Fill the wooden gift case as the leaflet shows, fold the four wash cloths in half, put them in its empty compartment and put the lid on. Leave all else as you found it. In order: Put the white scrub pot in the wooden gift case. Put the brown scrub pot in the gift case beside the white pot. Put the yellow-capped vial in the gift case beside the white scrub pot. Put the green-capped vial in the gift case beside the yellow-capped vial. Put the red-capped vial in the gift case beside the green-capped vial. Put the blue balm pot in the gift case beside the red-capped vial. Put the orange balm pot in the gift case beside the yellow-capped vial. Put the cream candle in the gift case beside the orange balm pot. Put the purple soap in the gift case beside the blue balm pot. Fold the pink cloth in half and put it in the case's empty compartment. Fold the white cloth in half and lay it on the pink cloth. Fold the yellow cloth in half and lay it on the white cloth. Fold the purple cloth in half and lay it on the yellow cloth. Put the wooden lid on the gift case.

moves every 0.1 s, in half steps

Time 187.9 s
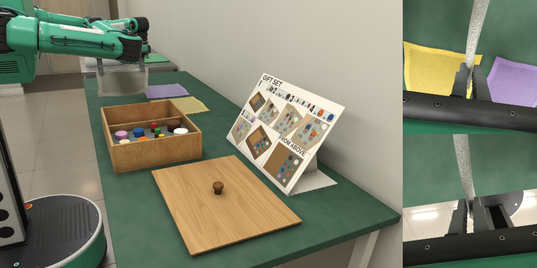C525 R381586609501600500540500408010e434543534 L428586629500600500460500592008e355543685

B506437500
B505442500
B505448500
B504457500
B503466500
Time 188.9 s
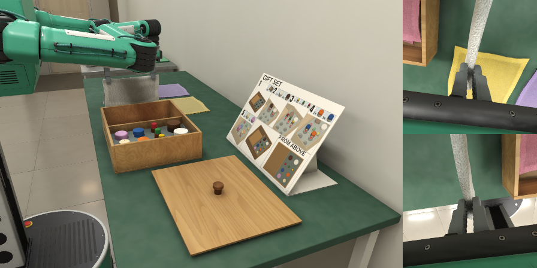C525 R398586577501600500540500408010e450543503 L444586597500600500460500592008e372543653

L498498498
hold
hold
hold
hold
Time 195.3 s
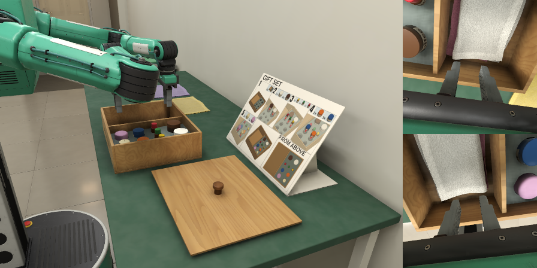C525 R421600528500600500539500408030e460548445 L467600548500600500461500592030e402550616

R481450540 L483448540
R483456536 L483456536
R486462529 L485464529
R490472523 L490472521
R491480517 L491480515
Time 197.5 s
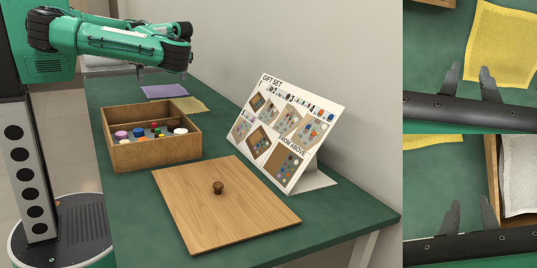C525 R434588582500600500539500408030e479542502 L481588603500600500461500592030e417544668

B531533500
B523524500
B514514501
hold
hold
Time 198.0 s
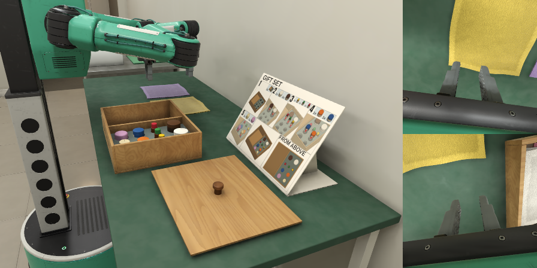C525 R440588597500600499539499408030e484542517 L486588617500600500461500592030e422544683

hold
hold
hold
hold
hold
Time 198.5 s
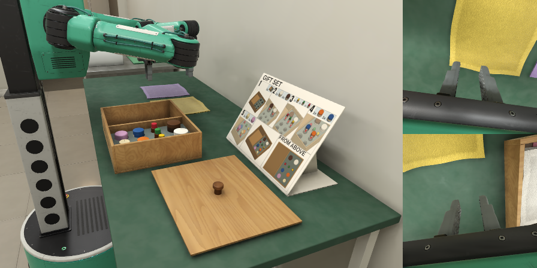C525 R440588596500600500539500408030e484542516 L486588616500600500461500592030e422544682

hold
R503506512500500500503 L503506512500500500503
R508516525500500500507 L508516525500500500506
R514526541500502500500 L515524539500502500500
R516530549500502500505 L518530547500502500506
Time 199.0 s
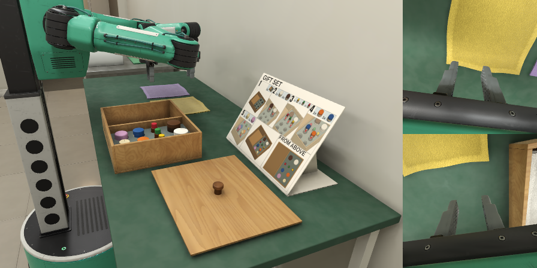C525 R442591601500600500539500408037e484544519 L488591621500600500462500592036e421545684

R519536557 L521538554
R519544559502502498504 L521544556500502500504
R519552557 L519552555
R516558551 L516558547500502498500
R509562539500502500500 L509562537
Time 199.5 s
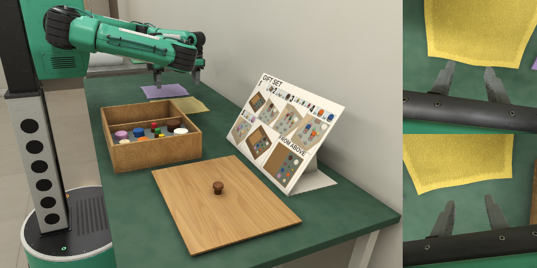C525 R447604615500600500537500407046e482550530 L494604634500600500463500593046e417550687

R504562528 L504560528
R499556516 L499554516
R497550510 L497546508
R496538504 L497536506
R496526502 L496526502
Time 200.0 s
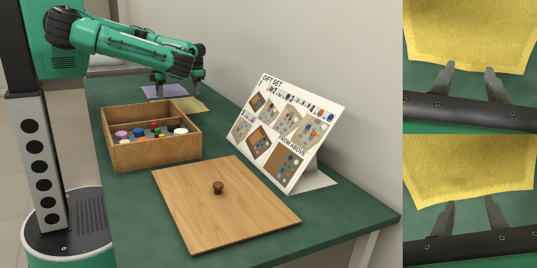C525 R447618620500600499537500407046e479557534 L494618639500600500463500593046e415556687

R498512500 L498512500
hold
hold
L498498498
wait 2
R500506500 L500504500
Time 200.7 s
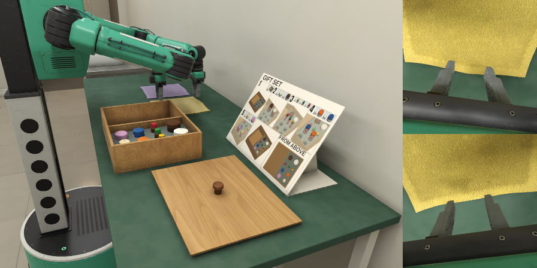C525 R447620620500600500537500407046e479558534 L494620640500600500463500593046e415556687

R500512502500498500500 L500512500
R500520502 L502520502
R502524502 L502524504500498500500
R502530500502498500500 L502528504
R502528502 L502528502
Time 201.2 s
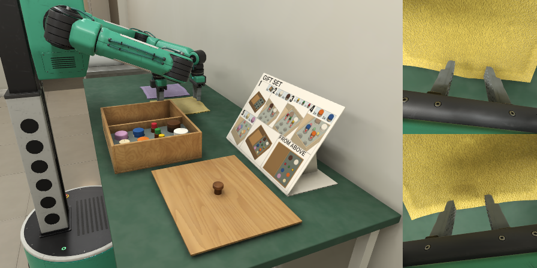C525 R448626621500600500538500408046e478560534 L495626640500600500462500593046e415559686

R500524500 L502526500
R500520500500500498500 L500522498500500500500
R498518498 L498516500
R498512500 L498510500
L498504498
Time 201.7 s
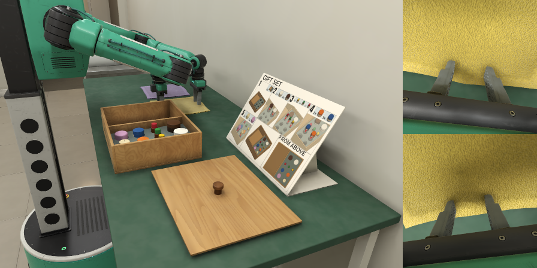C525 R448631621500600500538500408046e477563534 L495631641500600500462500593046e415561684

hold
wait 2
R498500498 L498498500
R498502498 L498502500
R498504498 L498504500
R500506498 L498506498
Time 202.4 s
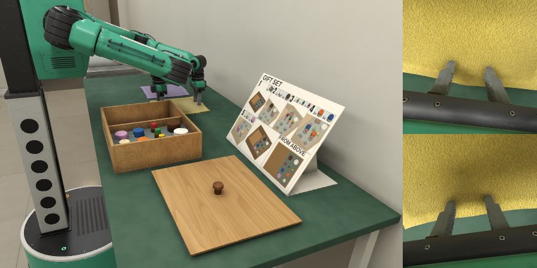C525 R448631621501600500538500408046e477563534 L495632641500600500462500593046e415562684

L498506498
hold
hold
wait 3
R498504498500500500494 L498506498500500500493
hold
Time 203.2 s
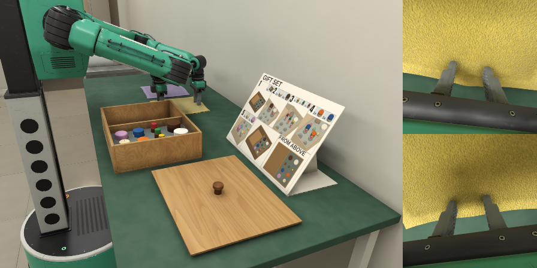C525 R448632621501600500538500408041e476563534 L496632640500600500462500593040e415562684

L498504500
hold
R498504498500500500492 L498504500500500502493
hold
L498504500500500500500
hold
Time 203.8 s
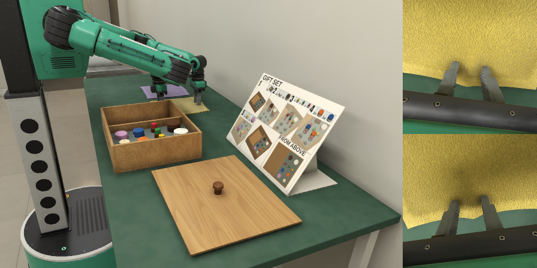C525 R448632621501600501538500408034e476563534 L496632640500600500462500593035e415562684

R498504500500500500493 L496506500500500500493
hold
L498504500
hold
R500504498500500500493 L496504500500500500493
hold
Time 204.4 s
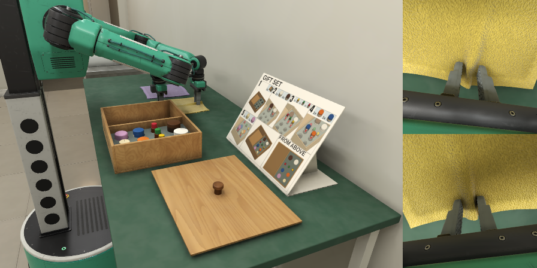C525 R448632621501600501538500408023e476563534 L496632640500600500463500593023e415562684

L498506502
hold
R498506498500500500493 L498504502500498500493
hold
R498504500 L498506500
hold
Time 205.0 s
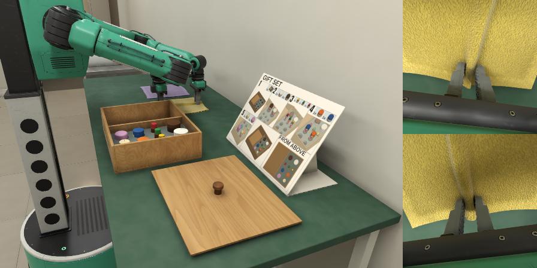C525 R448632621501600501538500408017e476563534 L496632640500600499462501593017e415562684

R498504498500500502493 L498504500502500500493
hold
hold
hold
R498506498500500500494 L498506500500500500494
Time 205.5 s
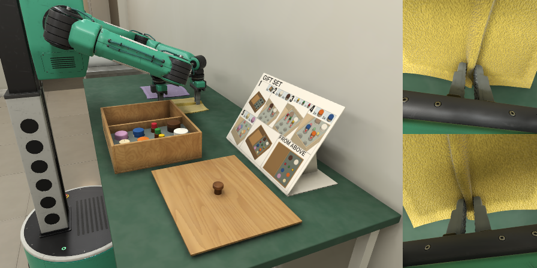C525 R448632621500600501538501408013e477563534 L496632640500600500462500593013e415562684

hold
R498504498 L498504500
hold
R498504498498500500495 L498506500500500502495
hold
L498504500
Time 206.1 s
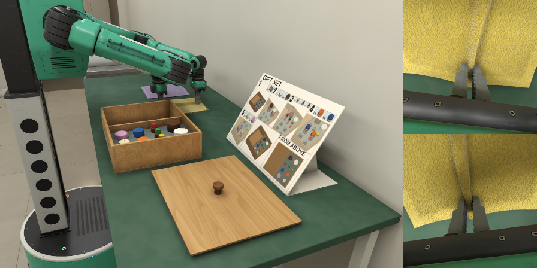C525 R448632621500600500538500408010e476563534 L495632640500600500462500593007e415562684

hold
R498506498
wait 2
R498496498 L498494500
R498484498 L498484500
R498468500 L498470500
R498456500 L498456500
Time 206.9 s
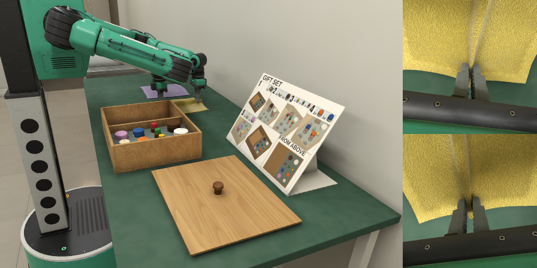C525 R449627621500600500538500408010e477561534 L495628641499600500462500593005e415560685

R498450498 L498446498
R498446498 L498444500
R498442498 L498444500
R498444500 L498444500
R498444498 L498442498
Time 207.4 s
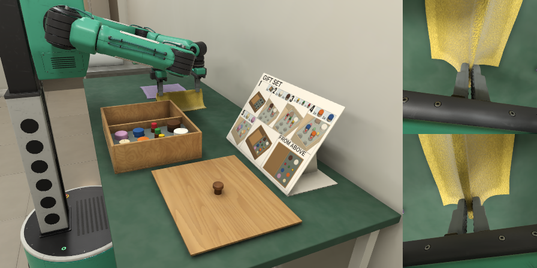C525 R448613621500600500538500408010e480554535 L495613641500600500462500593005e415554687

R498444498 L498444498
R494444497 L494444499
R488444497 L488444497
R482446496 L482446496
R473450494 L475448494
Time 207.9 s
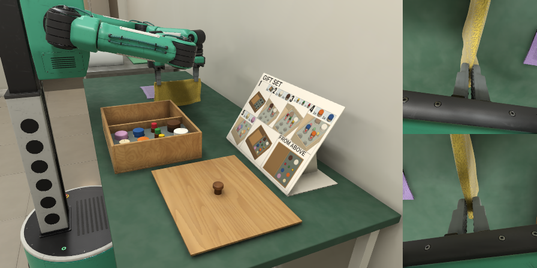C525 R446600621500600500538500408010e481547535 L493601640500600500462500593005e415548690

R467454493 L467454491
R463456491 L465456489
R463460489 L463460491
R463466491 L465464491500500500500
R467472493 L467472491
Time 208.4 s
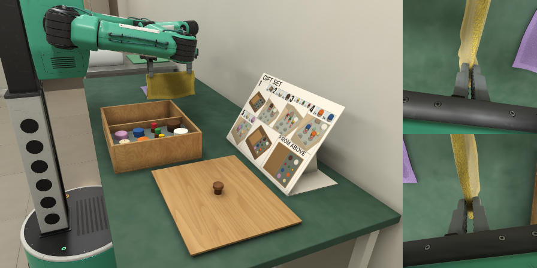C525 R437589618501600500539500408010e482543538 L484589638500600500463500593005e412544695

R473476492 L473476492
R479480492 L479480494
R484486495 L486484495
R490492497
R496496498
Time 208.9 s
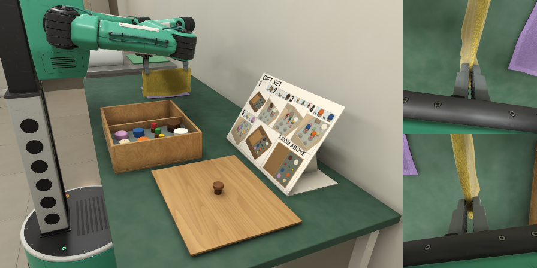C525 R433586617501600500538500408010e482541540 L480586637500600500462500593005e411542697

hold
hold
L498498498
hold
R498500496 L498498496
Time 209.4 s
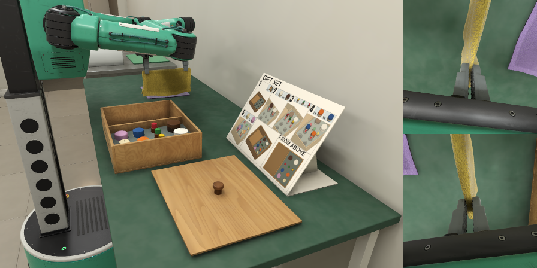C525 R433586617501600500539500408010e482541540 L480586637500600500462500593005e411542697

hold
hold
hold
B498499500
B491495500
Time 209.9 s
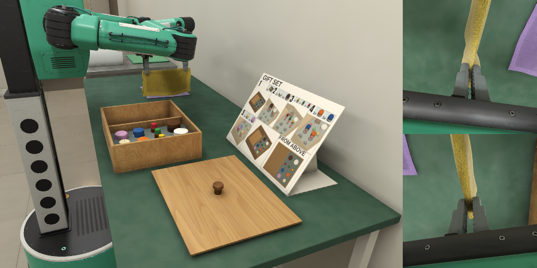C525 R433586617500600500539500408010e481541539 L480586636500600500462500593005e411542697

B479488500
R493496493502500500500 B466481500
B456476500
B448472500
B445470500
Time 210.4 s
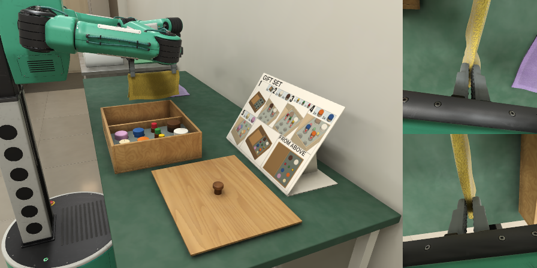C525 R418586598501600500538500408010e469541523 L464586617500600500462500593005e398542681

B446470500
B451472500
B457476500
B467482500
R500500504 B479489500
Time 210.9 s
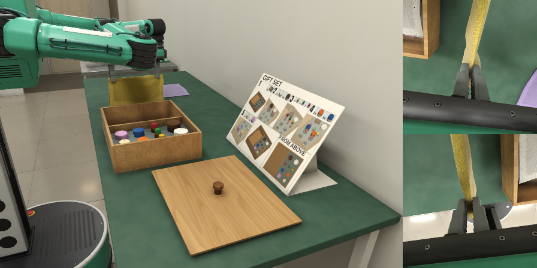C525 R402586578501600501538500408010e452541502 L449586597500600500462499593005e381542659

hold
hold
hold
hold
hold
